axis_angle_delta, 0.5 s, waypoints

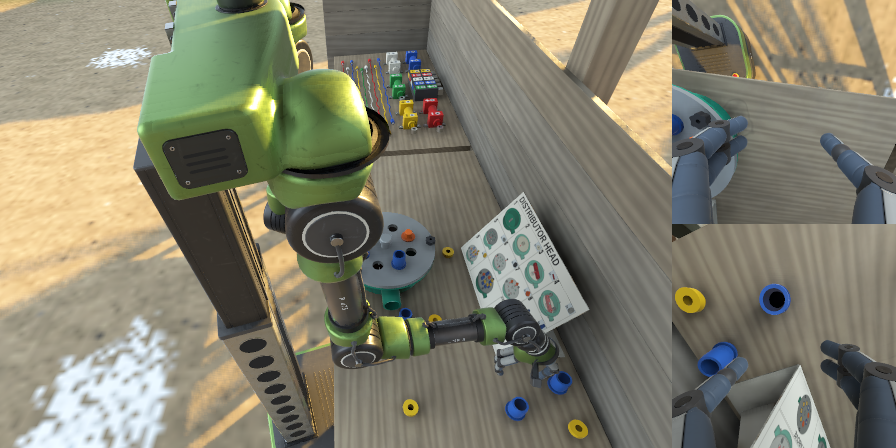R 507 -315 935, 1 1 -100, -87 49 -1, 79, tips 0 -49 145, 12 48 147, -12 48 147. L 265 486 1039, -1 0 -100, 22 98 0, 79, tips 0 49 145, 12 -47 147, -12 -48 147. Base. Camera 22 -569 1888, 13 68 -72, 96 -26 -7

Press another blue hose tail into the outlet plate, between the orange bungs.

right position: -0.3 0.4 0.3; rotation: -0.81 -0.59 0.02 0.4; gripper: 8.0; thumb: 0.0 0.0 0.0; index: 0.0 0.0 0.0; middle: 0.0 0.0 0.0
left position: -0.3 0.4 -0.1; rotation: -0.80 -0.60 -0.01 0.3; gripper: 8.0; thumb: 0.0 0.0 0.0; index: 0.0 0.0 0.0; middle: 0.0 0.0 0.0
base: 0.6 -0.8 0.0
